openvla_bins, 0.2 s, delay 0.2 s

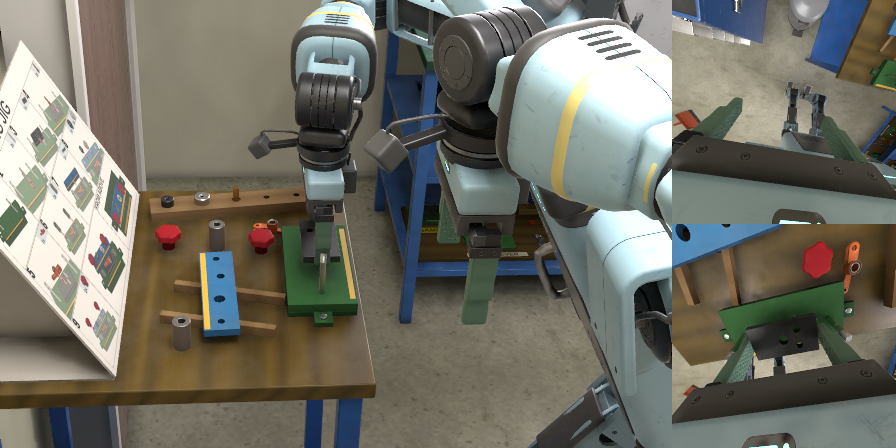R -23 16 1427, -4 83 56, -9 -56 82, 88. L 112 40 922, -5 83 56, -9 -56 83, 110. Base. Camera 876, 5 -83 -56

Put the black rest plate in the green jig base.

128 129 129 128 128 128 180 128 128 128 128 128 128 255 128 128 128
